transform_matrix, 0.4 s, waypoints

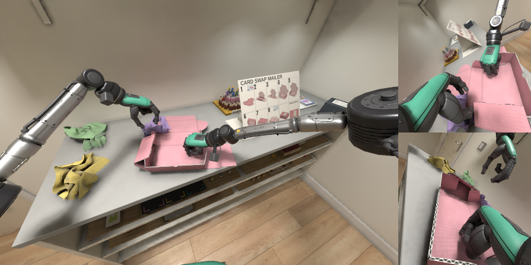R 544 -10 15, 13 24 -96, 42 87 28, 0, tips 21 44 80, 18 43 122, 6 44 74, -10 40 67, -22 39 60. L 599 147 159, -1 -8 -100, -49 87 -7, 37, tips 15 -21 124, 23 -73 125, 6 -73 125, -10 -40 66, -22 -39 59. Base. Head -6 33. Camera 149 -8 489, 75 -9 -66, -10 -99 1
right matrix: -0.899 0.418 0.132 0.544 0.438 0.866 0.243 -0.010 -0.013 0.276 -0.961 0.015; gripper: 0.000; thumb: 0.021 0.044 0.080; index: 0.018 0.043 0.122; middle: 0.006 0.044 0.074; ring: -0.010 0.040 0.067; little: -0.022 0.039 0.060
left matrix: -0.873 -0.488 -0.010 0.599 -0.486 0.870 -0.080 0.147 0.048 -0.066 -0.997 0.159; gripper: 0.037; thumb: 0.015 -0.021 0.124; index: 0.023 -0.073 0.125; middle: 0.006 -0.073 0.125; ring: -0.010 -0.040 0.066; little: -0.022 -0.039 0.059
base: 0.000 0.000 0.000
head: -0.102 0.579

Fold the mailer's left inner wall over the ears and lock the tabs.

right matrix: -0.901 0.415 0.125 0.540 0.433 0.868 0.243 -0.013 -0.008 0.273 -0.962 0.005; thumb: 0.021 0.044 0.081; index: 0.020 0.036 0.119; ring: -0.010 0.040 0.066; little: -0.022 0.039 0.059
left matrix: -0.979 -0.202 -0.006 0.565 -0.202 0.979 0.020 0.110 0.002 0.020 -1.000 0.149; little: -0.021 -0.039 0.059
head: -0.099 0.579
